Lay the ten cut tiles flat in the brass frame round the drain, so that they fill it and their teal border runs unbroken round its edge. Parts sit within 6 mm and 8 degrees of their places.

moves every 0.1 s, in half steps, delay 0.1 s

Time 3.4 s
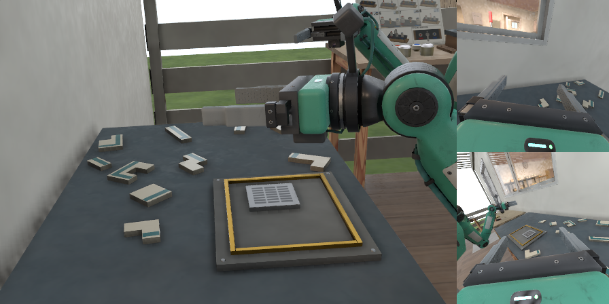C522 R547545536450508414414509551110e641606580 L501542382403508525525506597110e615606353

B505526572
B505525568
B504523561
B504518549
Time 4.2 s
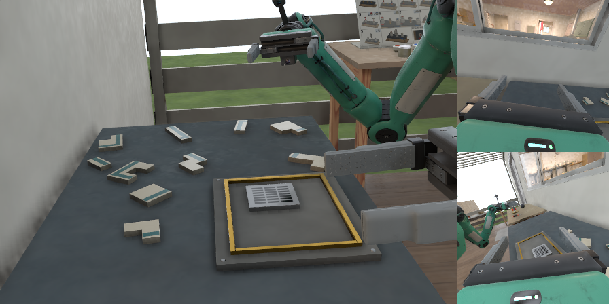C522 R525545492475508403404509526110e604606560 L523542331400508498498506600110e640606334

hold
hold
hold
hold
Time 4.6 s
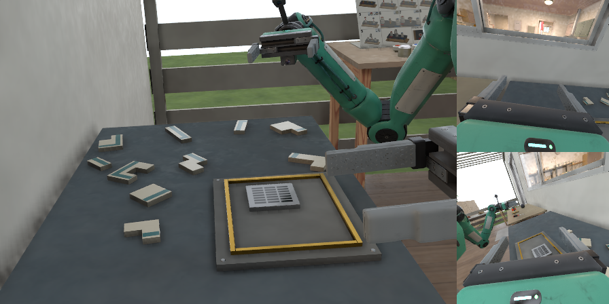C522 R525545492475508404404509526110e604606560 L523542331400508498498506600110e640606334

R502502499501500497500
R500506493503498493500
R499510487504496488500
R496514482506496480500e478490506
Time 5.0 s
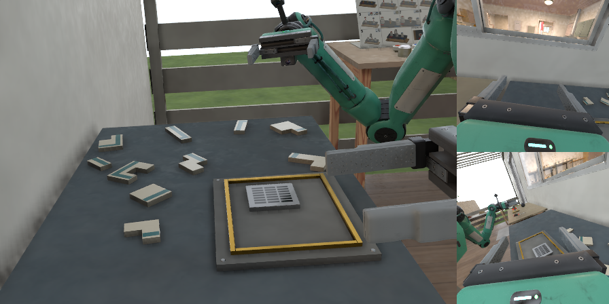C522 R525546491476510403404512525110e603605561 L523542332400508498498506600110e640606334

R494518478509496473500e470486509
R493522474512496469500e465480512
R492528472516496465500e463476516
R492534472520498460500e458470519
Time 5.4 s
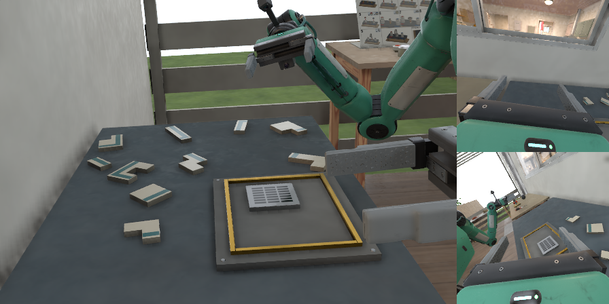C522 R523550486482522404408530524110e597602563 L523542332400508498498506600110e640606334

R491538473524502455500e454466521
R488546477528508450500e453460522
R487550482533512447500e452456525
R488554491535518446500e450450526
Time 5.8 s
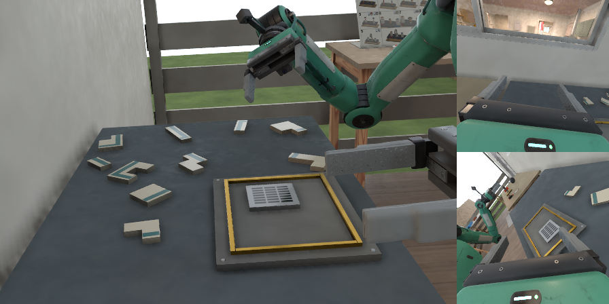C522 R521559480491544411423554535110e588595566 L523542332400508498498506600110e640606334

R486558499539526445500e453446526
R484560512545534447500e454442528
R482560525546540449500e457438529
R481560538548548452500e461436528
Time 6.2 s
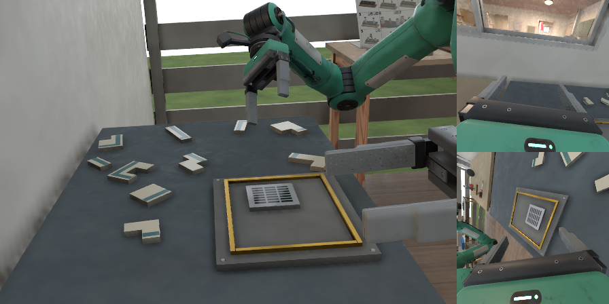C522 R517571481497571430458563566110e577584572 L523542332400508498498506600110e640606334

R478558553551556457500e466432528
R477552566553562463500e470432528
R477546577552568470500e473430528
R477538589552572478500e479430527
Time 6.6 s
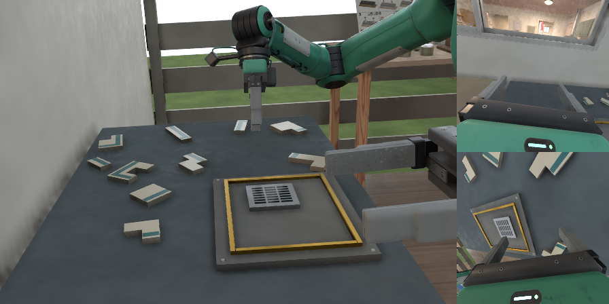C522 R512583493499593463509537592110e569570577 L523542332400508498498506600110e640606334

R478530598551576483500e482432525
R479520604550576490500e490436525
R481512608547576497500e492436521
R484504608546574502500e496438521
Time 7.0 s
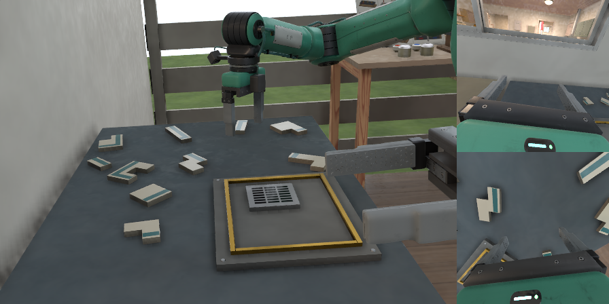C522 R507589514498600501561501579110e566556583 L523542332400508498498506600110e640606334

R489498608544572506500e501446521
R494492602540566511500e500450516
R498488597539560514500e506456517
R500484589534554514500e507460515
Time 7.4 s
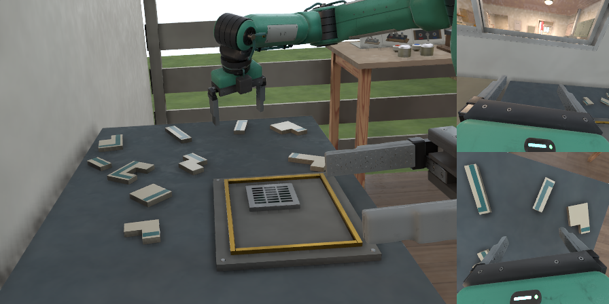C522 R504588539501594535594487532110e566541588 L523542332400508498498506600110e640606334

R501482579530548514500e505462511
R502484569526542515500e506470510
R507486557522534513500e504476507
R507488545519526512500e503480505
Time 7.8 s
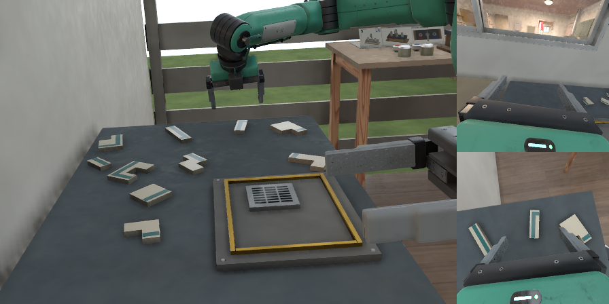C522 R504584553505587550600494501110e567536590 L523542332400508498498506600110e640606334

R504490533514520508500e503484505
R504492521509512506500
R504496510504506502500
hold
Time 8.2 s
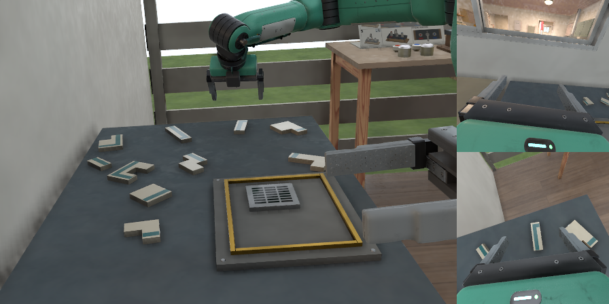C522 R504582559507582557599500488110e568533591 L523542332400508498498506600110e640606334

hold
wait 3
R503502498
hold
hold
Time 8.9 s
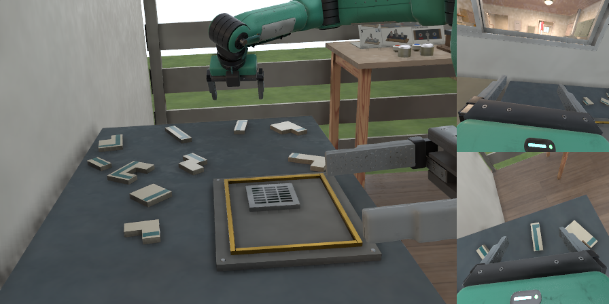C522 R504582559507582557599500488110e568533591 L523542332400508498498506600110e640606334

R503506501500500500460
R505534509500500500460e505494504
R507564515500502500460e504500502
R508570516501502502460e507510503
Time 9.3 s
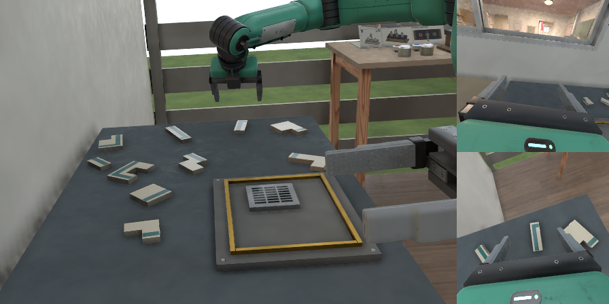C522 R505587560507582557599500488079e569532591 L523542332400508498498506600110e640606334

R507560512501502502475e505518501
R506534506e503510501
hold
hold
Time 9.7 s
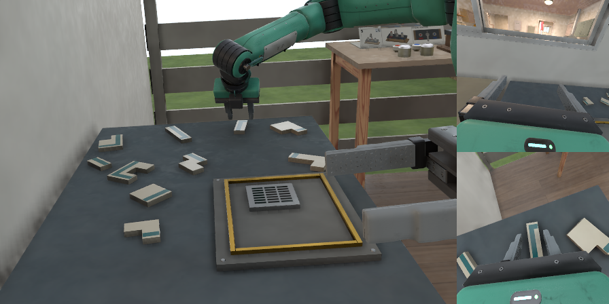C522 R506597563508582557599500486045e569535592 L523542332400508498498506600110e640606334

hold
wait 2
R500510500
R500520500
R502524499
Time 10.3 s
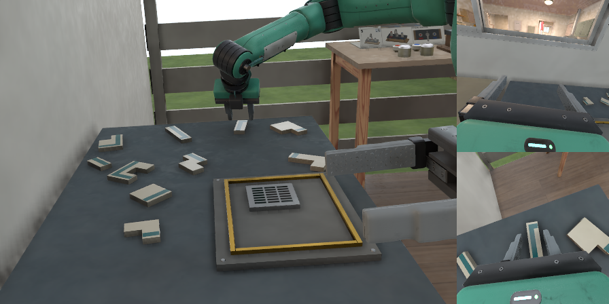C522 R506599563507582557599500486045e569535591 L523542332400508498498506600110e640606334

R502518499
hold
R503502501
hold
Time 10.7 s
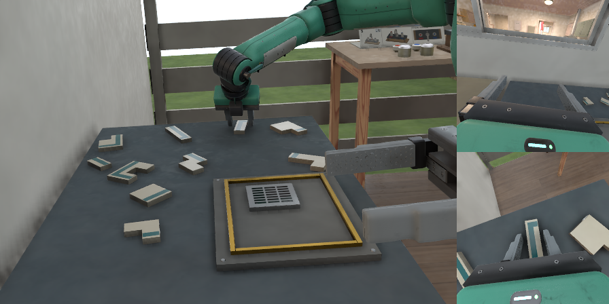C522 R506602562508582557599500486045e569536591 L523542332400508498498506600110e640606334

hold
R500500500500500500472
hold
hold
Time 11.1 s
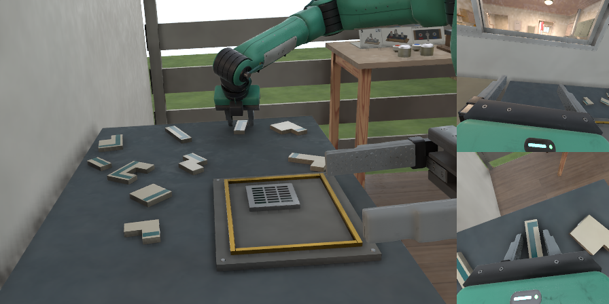C522 R506602562508582557599500486028e569536591 L523542332400508498498506600110e640606334

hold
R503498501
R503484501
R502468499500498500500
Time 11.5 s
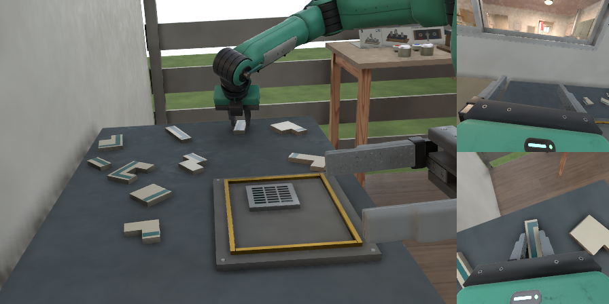C522 R506601563508582557599500486028e569536591 L523542332400508498498506600110e640606334

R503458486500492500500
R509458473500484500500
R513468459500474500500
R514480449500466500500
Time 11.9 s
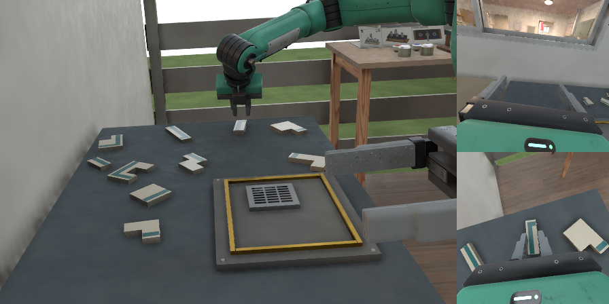C522 R507593559503582557600500495017e569534592 L523542332400508498498506600110e640606334

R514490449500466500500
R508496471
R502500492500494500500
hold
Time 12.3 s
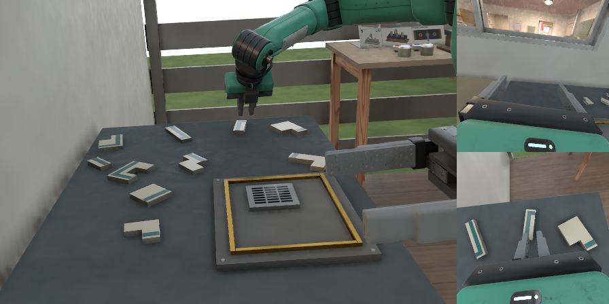C522 R509591551492582557599500513017e569533592 L523542332400508498498506600110e640606334

hold
R501502502500502500528
R498508513500508500500
R495516526500518500500
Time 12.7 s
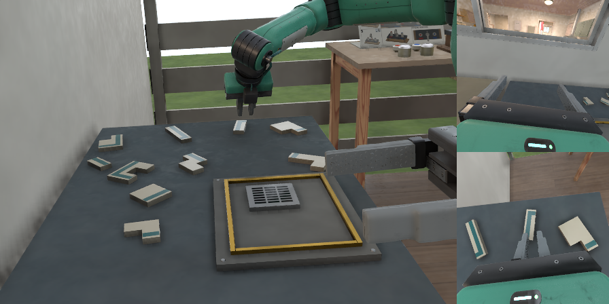C522 R508591552493582557599500511040e569533592 L523542332400508498498506600110e640606334

R491522543500526500500
R490528548500532500500
R492524540500526500500
R494514525500518500500
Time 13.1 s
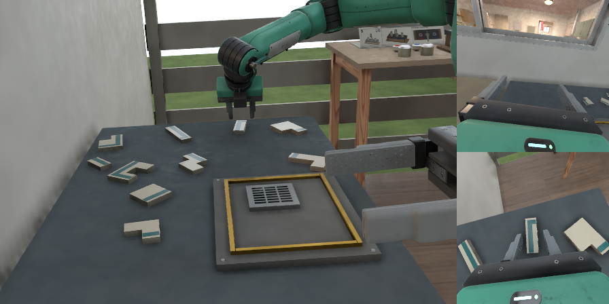C522 R506596560504582557600500493045e569535592 L523542332400508498498506600110e640606334

R498506513
hold
hold
hold
R502510499
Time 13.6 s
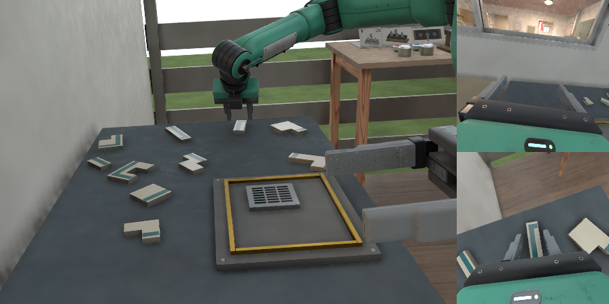C522 R505597562507582557599500488045e569536591 L523542332400508498498506600110e640606334

R502520499
R502522499
R500518500
R502510499
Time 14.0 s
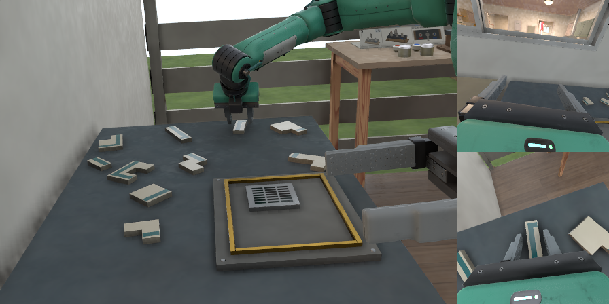C522 R505601562507582557599500488045e569537591 L523542332400508498498506600110e640606334

hold
hold
hold
R501500502500500500472
hold
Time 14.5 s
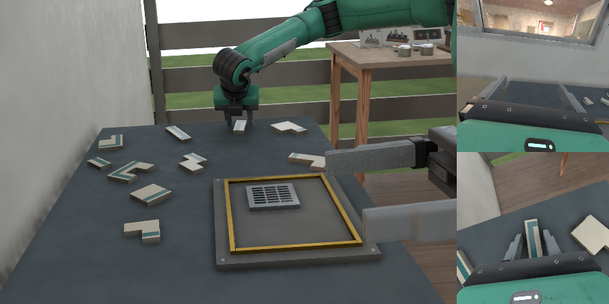C522 R505602562507582557599500488045e569537591 L523542332400508498498506600110e640606334

R502500499
hold
R502492499
R503476501
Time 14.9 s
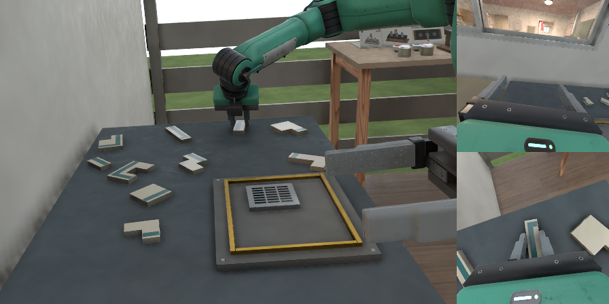C522 R505602562507582557599500488028e569537591 L523542332400508498498506600110e640606334

R503462493501496502500
R505456481501488502500
R508460467500478500500
R514472454500470500500e498484501
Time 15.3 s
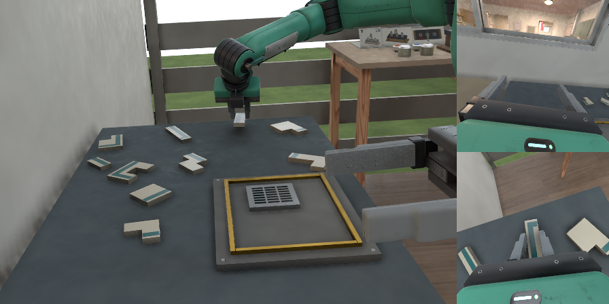C522 R505595561504582558600501492028e569535592 L523542332400508498498506600110e640606334

R515484444500464500500e493488497
R515492437500458500500e492494495
R518496433500456500500e491498494
R518496433500456500500
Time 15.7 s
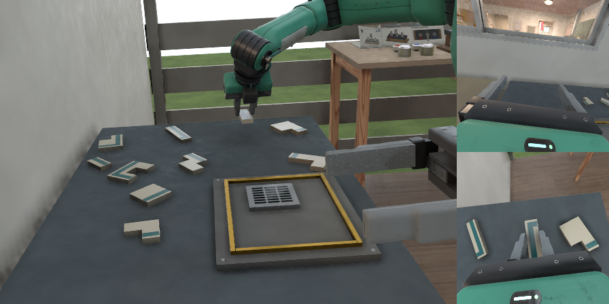C522 R509591547487582556598500522028e568533591 L523542332400508498498506600110e640606334

R516496434500458500500
R518498433500458500500
R519498435500456500500
R519496435500456500500
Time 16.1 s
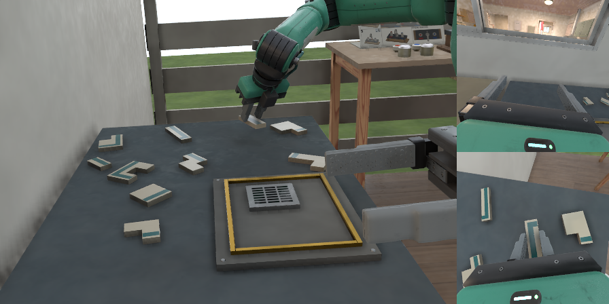C522 R512590535472581551588500548028e566533590 L523542332400508498498506600110e640606334

R517496436500456500500e485496488
R516498434499456498500e484490489
R518498433499456498500
R518498433500456500500
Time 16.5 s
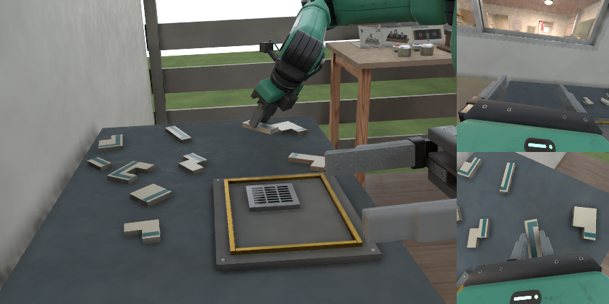C522 R515589521457581539568500574028e563532587 L523542332400508498498506600110e640606334

R519498435498456501500
R517498436498458501500
R516498434500456500500
R518500433500456500500e482496485
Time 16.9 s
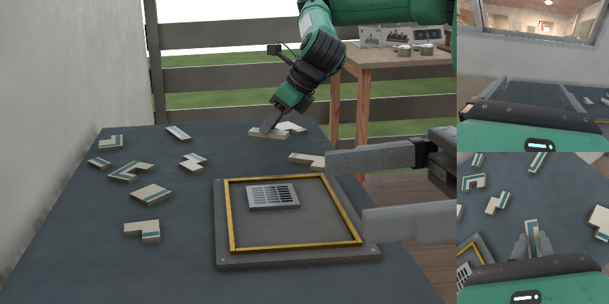C522 R519589507447582524541500591028e560533585 L523542332400508498498506600110e640606334

R518500433500456500500e482496485
R519500435500456500500e482496483
R517500436498456501500e486498485
R516500434498456501500e484496486
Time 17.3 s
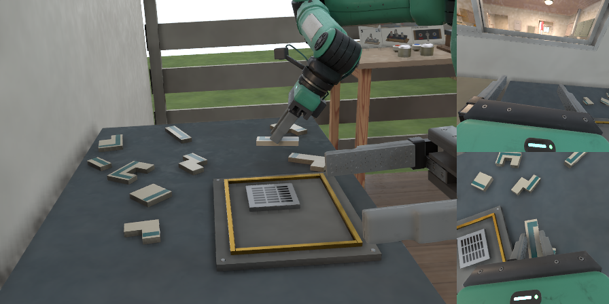C522 R523589491442582504505499600028e555532580 L523542332400508498498506600110e640606334

R519500435500456500500e482498483
R519500435500456500500e481494481
R519502435500456500500
R516502434499456498500
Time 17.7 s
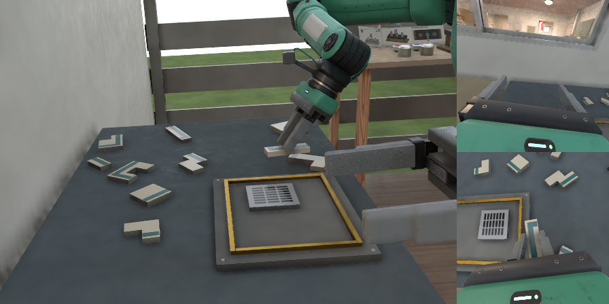C522 R526589477444582485473499596028e551531576 L523542332400508498498506600110e639606334

R516502434499456498500
R517500436498456501500e481492476
R519502435498456501500e479492473
R519504435500458500500e475492471
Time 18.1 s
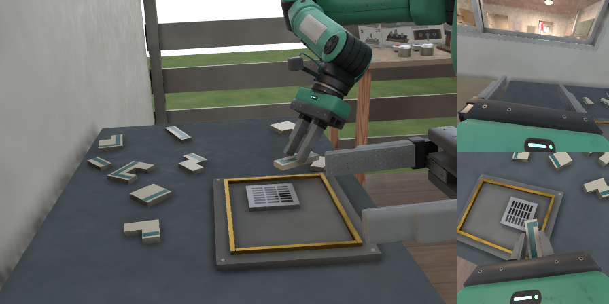C522 R529589463452582468444499583028e547530570 L523542332400508498498506600110e640606334

R517504436500458500500e474486469
R516502434500456500500
R517502436498456501500
R517504436497456499500
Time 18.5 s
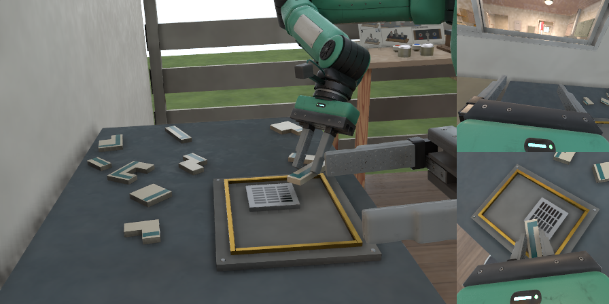C522 R532590450463582456423499564028e543528564 L523542331400508498498506600110e640606334

R517504436500456500500e471476457
R517502436500456500500e470472448
R519504435500456500500e471476445
R517504436500458500500e472476442 Le500498500
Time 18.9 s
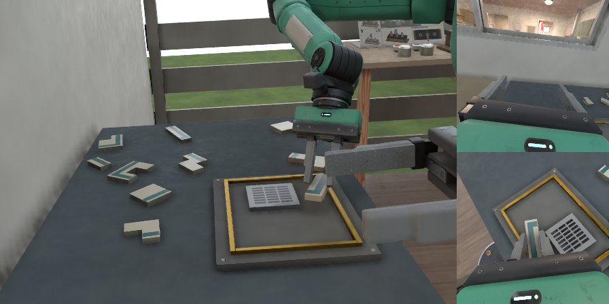C522 R536591436479582447406500535028e537524555 L523542331400508498498506600110e639607334

R516504438500460500500e474478443
R513506445498464501500e479482447
R512510458498470501500
R508516471500478500500
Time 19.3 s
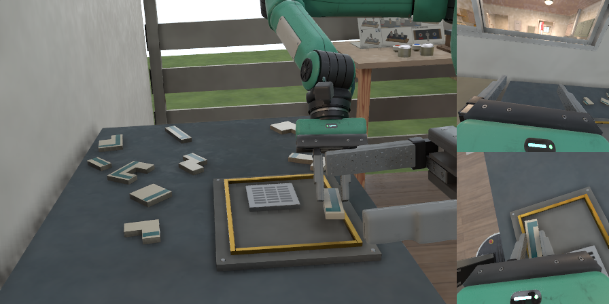C522 R539592423496582443400500506028e532519542 L523542331400508498498506600110e640606334

R507516484500488500500
hold
R503502501
hold
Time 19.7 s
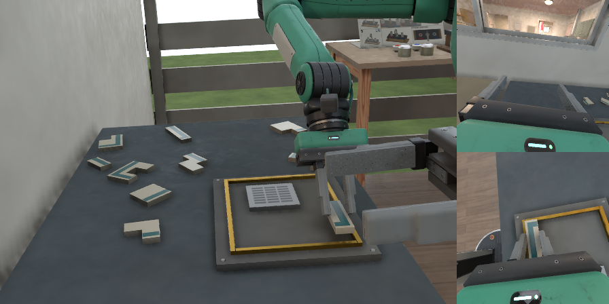C522 R540595419502582443400500496028e530520537 L523542331400508498498506600110e640606334

hold
hold
hold
R502500503
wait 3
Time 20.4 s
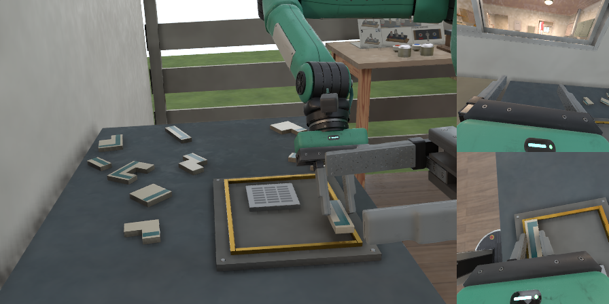C522 R540595419502582443400500496028e530520537 L523542331400508498498506600110e640606334

R500502500500498500500
R500506500
R500508500
R500510500
R501512502
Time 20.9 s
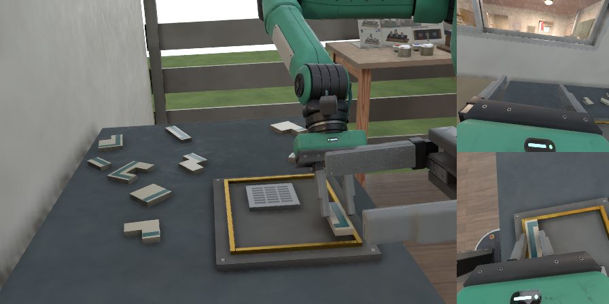C522 R540596419503582443400500495028e530521537 L523542331400508498498506600110e640606334

R503512501
R503510498
R503508498
R503506501
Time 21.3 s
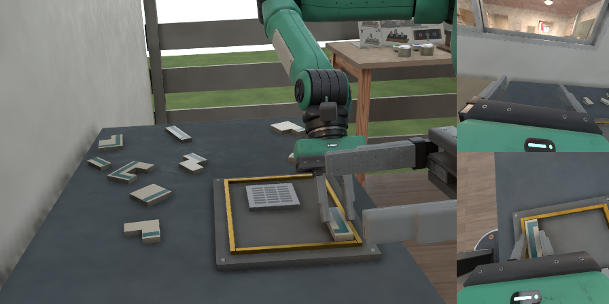C522 R540598418503582443400500495028e530523537 L523542331400508498498506600110e640606334

R503506501
hold
hold
R503502501500500500517
